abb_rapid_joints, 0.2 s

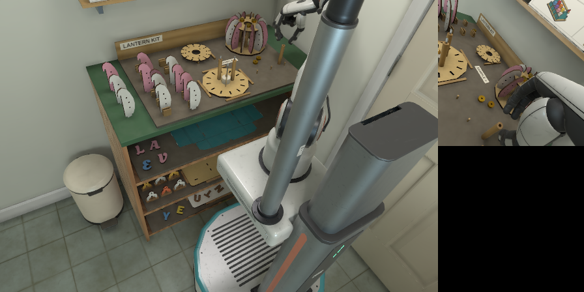R joints 50 38 75 22 79 -119, 592 -397 1006, 5 4 -100, 87 49 6, 32, tips 21 40 177, 34 93 178, 9 93 178, -14 57 94, -30 55 84. Torso joints 533. Base. Camera -336 526 1699, 55 -37 -75, -49 -87 7
MoveAbsJ [49.8,37.6,74.9,21.8,78.6,-119.3], vmax, fine, tool0;
g_MoveTo 31.8;
Set_thumb [21.4,39.9,177.0];
Set_index [33.7,93.2,178.3];
Set_middle [9.0,92.9,177.9];
Set_ring [-14.1,57.0,93.8];
Set_little [-29.9,55.3,84.2];
Set_torso [533.0];
Set_base [0.0,0.0,0.0];

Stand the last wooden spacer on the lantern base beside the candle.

MoveAbsJ [49.8,37.6,75.1,21.9,78.4,-119.4], vmax, fine, tool0;
Set_thumb [21.4,41.4,177.0];
Set_middle [8.9,93.0,177.9];
Set_ring [-14.2,57.1,93.6];
Set_little [-29.5,55.2,84.2];
Set_base [0.1,-0.1,0.0];
